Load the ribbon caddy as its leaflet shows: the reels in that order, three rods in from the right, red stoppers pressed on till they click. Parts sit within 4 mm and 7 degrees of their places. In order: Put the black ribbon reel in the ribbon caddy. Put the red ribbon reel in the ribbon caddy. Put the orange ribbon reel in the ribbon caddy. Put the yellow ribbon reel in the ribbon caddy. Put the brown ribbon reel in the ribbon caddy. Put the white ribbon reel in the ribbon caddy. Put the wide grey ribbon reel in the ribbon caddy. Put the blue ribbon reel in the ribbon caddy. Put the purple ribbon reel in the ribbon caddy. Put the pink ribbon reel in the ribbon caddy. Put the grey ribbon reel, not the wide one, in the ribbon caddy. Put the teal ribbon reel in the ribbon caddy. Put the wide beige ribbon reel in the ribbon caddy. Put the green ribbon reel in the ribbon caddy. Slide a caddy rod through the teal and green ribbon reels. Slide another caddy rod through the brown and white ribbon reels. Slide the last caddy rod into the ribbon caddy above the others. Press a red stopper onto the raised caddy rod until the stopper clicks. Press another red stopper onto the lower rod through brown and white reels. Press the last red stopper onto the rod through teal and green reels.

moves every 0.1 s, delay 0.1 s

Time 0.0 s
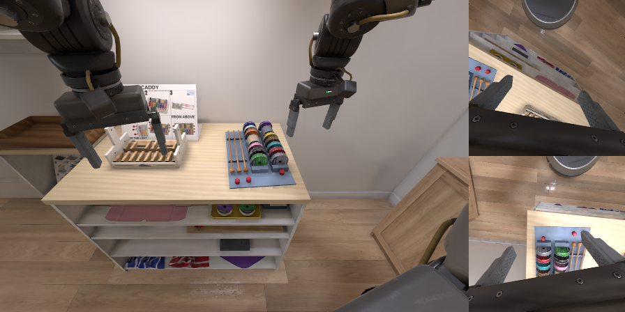C540 R553565358500600500406500467110e594484309 L451558319500600500406500467110e420475259 E481539

hold
R500498500 L500498500
R500495500e500495500 L500495500e500495500
R500490500e500490500 L500490500e500490500
R500485499e500485501 L500485500e499484501
R500481499e500481501 L500481499e500480500
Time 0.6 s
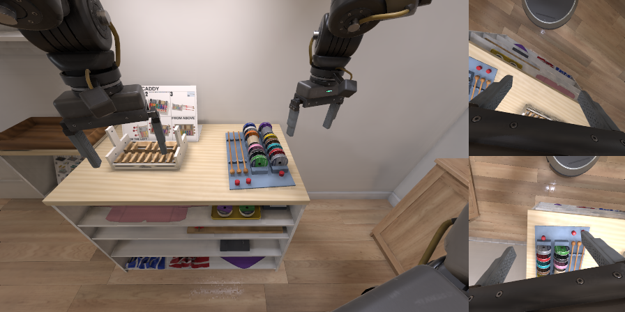C540 R553565357500600500406500467110e594484309 L451557319500600500406500467110e420475259 E481539

R500476500e499477499 L500476499e500477499
R500472500e498475498 L500472500e502476498
R500472500e499476498 L500473500e502476498
R499476500e499477499 L500476500e501477499
R500478500e500478500 L500478499e500478500
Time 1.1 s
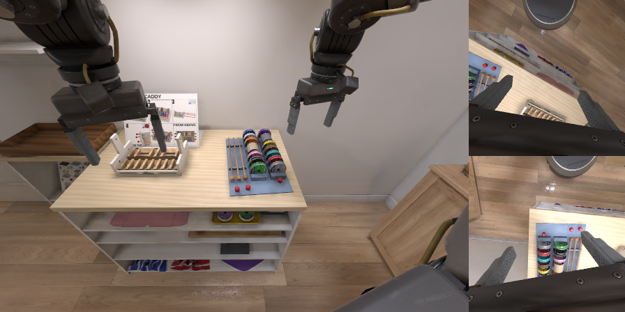C540 R553563358500600500406500467110e594485308 L451556319500600500406500467110e421475258 E481539

R500478500e500478500 L500478500e500478500
R500479500e501478500 L500479500e499478501
R500479499e500478500 L500478500e499478501
R500477499e500477500 L500477499e500477500
R500476500e500477500 L500476499e500477499
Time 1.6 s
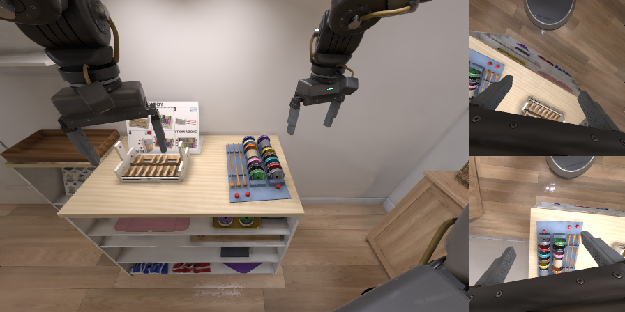C540 R553564357500600500406500467110e594484308 L451556319500600500406500467110e420474258 E481539

R500477500e500478500 L500478500e500478500
R500479500e500479501 L500479500e500478501
R499478500e500478501 L499479500e500478500
R499477500e500477500 L499477500e500477500
R500477500e500477500 L500476500e500477500
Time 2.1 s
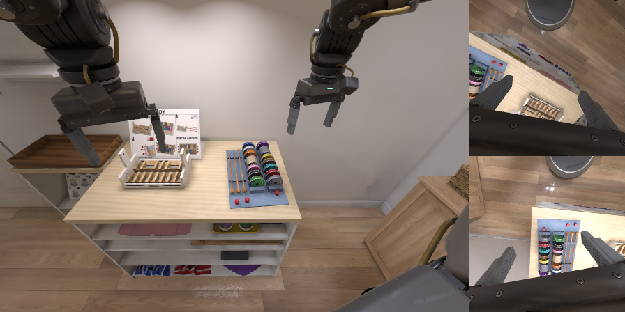C540 R552564357500600500406500467110e594485308 L450556319500600500406500467110e420475258 E481539

R500478499e500478500 L500477499e500478500
R500478499e500478500 L500478499e500478500
R500478500e500478500 L500478500e500478500
R500477500e500477500 L500478500e500478500
R500478500e500478500 L500478500e500478500
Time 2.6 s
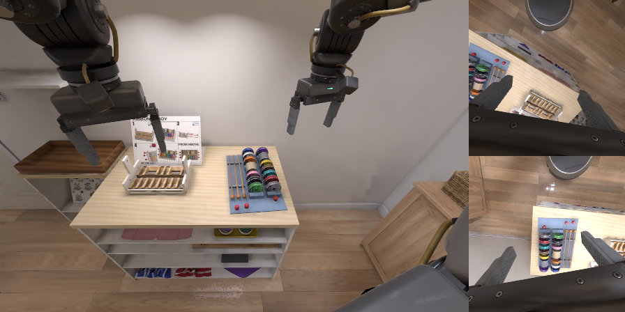C540 R553564357500600500406500467110e594485308 L451556319500600500406500467110e420475258 E481539

R500478500e500478500 L500479500e500478500
R500479500e500478501 L500479500e500478501
R500481500e501479502 L500481500e499479502
R500485500e502482503 L500485500e498481503
R500490500e501488502 L500490500e498487502
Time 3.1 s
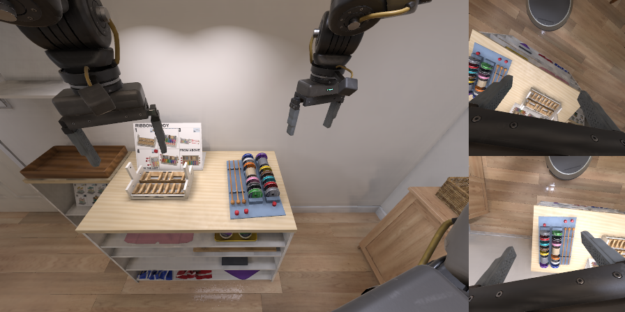C540 R553565358500600500406500467110e594485308 L451557319500600500406500467110e420476259 E481539

hold
hold
hold
hold
hold
B500500504
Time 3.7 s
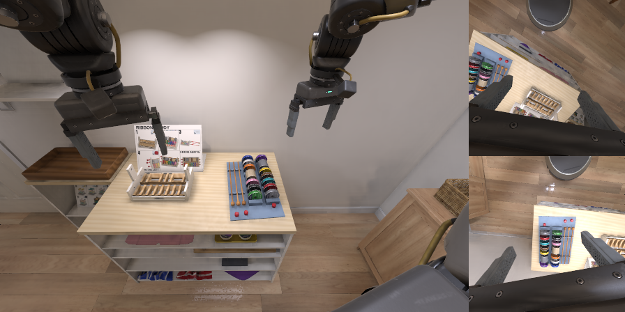C540 R553565357500600500406500467110e594484309 L451558319500600500406500467110e420475259 E481539

B500500516
B500500533
R497499500 L497500499 B500500549
R495499500 L495500499 B500500558
B500500561
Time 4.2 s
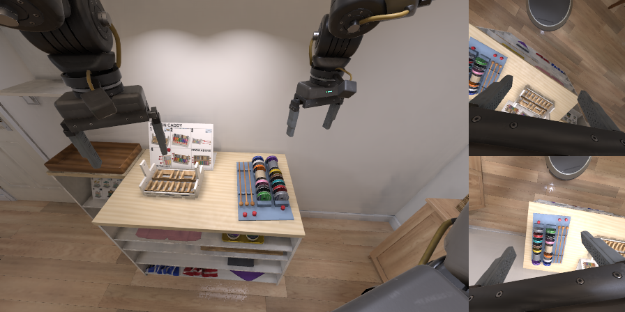C540 R552566358499600500406499467110e591484311 L450558319500600500406500467110e418475257 E481539

R497499499 B500500557
B500500547
B500500531
R505500499 B501500513
R505500500 L504499501 B507500501
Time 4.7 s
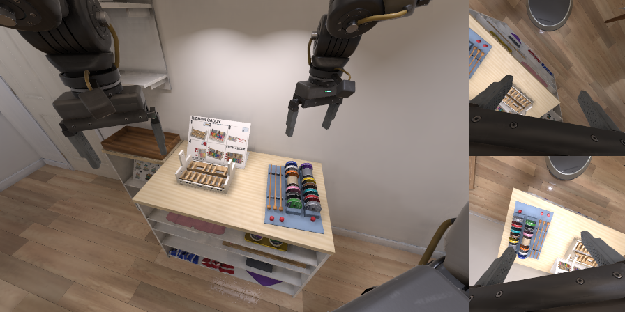C540 R552565358500600500406500467110e595484309 L450558319500600500406500467110e420475259 E481539

B518500498
B530500499
B541500499
L495503507 B551500499
B558500500
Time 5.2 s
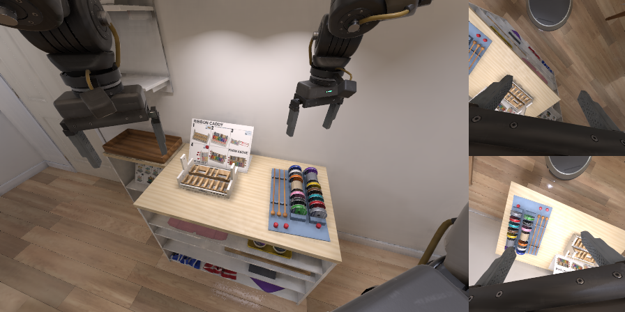C539 R552565358499600501406500467110e593485311 L450557319500600501406500467110e419475261 E481539

B562500500
B562500499
B560500499
B556500499
B548500500
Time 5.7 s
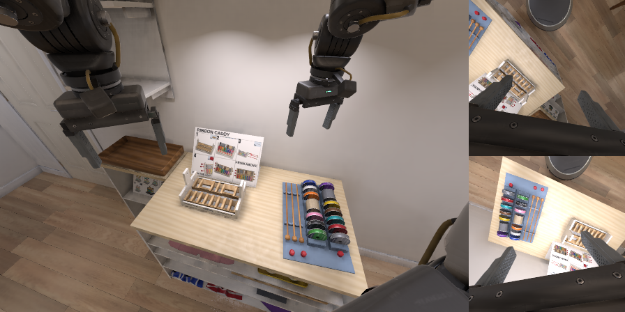C540 R552565357500600500406500467110e594484308 L451558319500600500406500467110e420475258 E481539

B539500500
B527500500
B514500500
B504500498
B500500492
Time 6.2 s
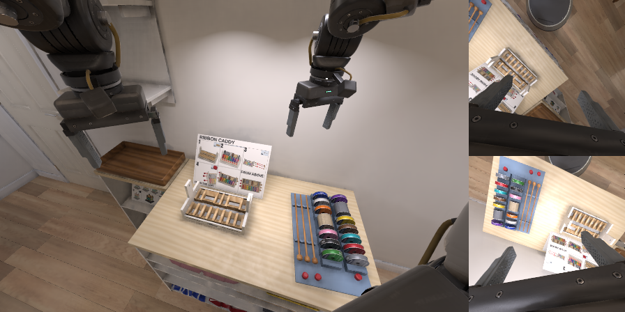C540 R553566357500600499406500467110e595484307 L451558319500600499406500467110e421475257 E481539

B499500482
B499500473
R501502503 B500500465
L501501504 B500500457
B500500449
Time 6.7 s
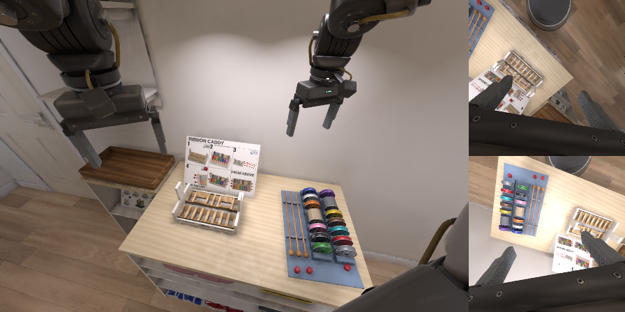C540 R553565357500600500406500467110e596484307 L451558319500600500406500467110e421475260 E481539

R503499498 L503499498 B500500442
B500500436
B500500432
R500500499 L500500500 B500500427
B500500423
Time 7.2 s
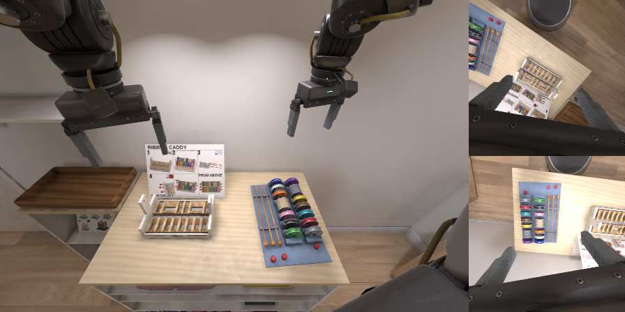C540 R553565357500600500406500467110e597484306 L451558319500600500406500467110e421475262 E481539

B500500421
B500500419
B500500420
B500500421
B500500422
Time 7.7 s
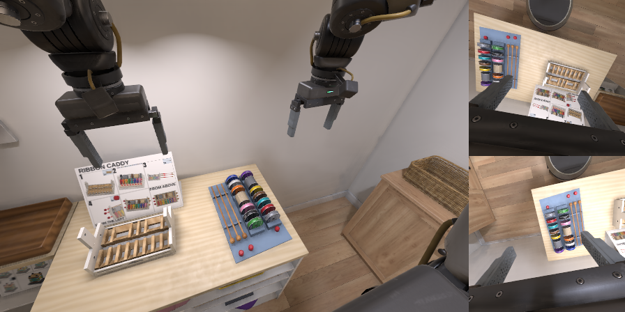C540 R553565357500600500406500467110e597484306 L451558319500600500406500467110e421475261 E481539

B500500425
B500500429
B500500434
B500500439
B500500445
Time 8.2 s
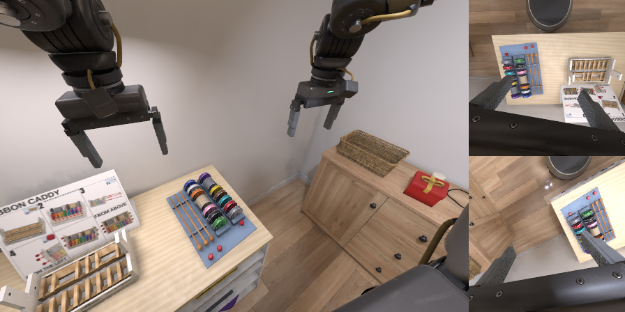C540 R553565357500600500406500467110e597484306 L451558319500600500406500467110e421475261 E481539

B500500453
R498499500 B500500461
L498500499 B500500470
B500500478
R498500500 B500500487
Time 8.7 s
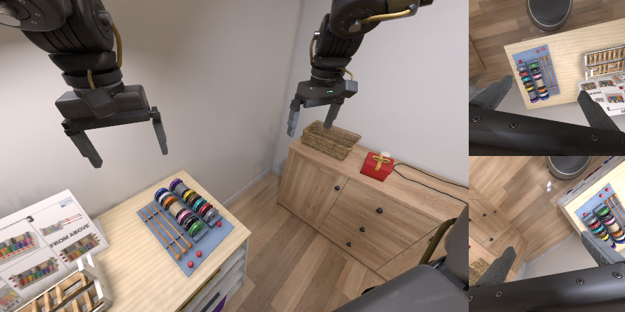C540 R553565357500600500406500467110e594484309 L451558319500600500406500467110e420475259 E481539

R498500500 L498500499
hold
hold
hold
hold
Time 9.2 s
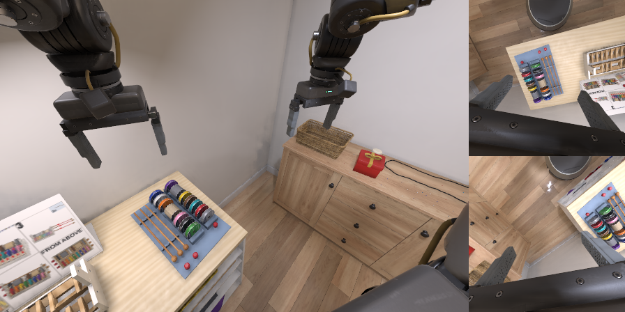C540 R553565357500600500406500467110e594484309 L451558319500600500406500467110e420475259 E481539

hold
hold
R501499500
R504498500501500501500
R508497500501501501500
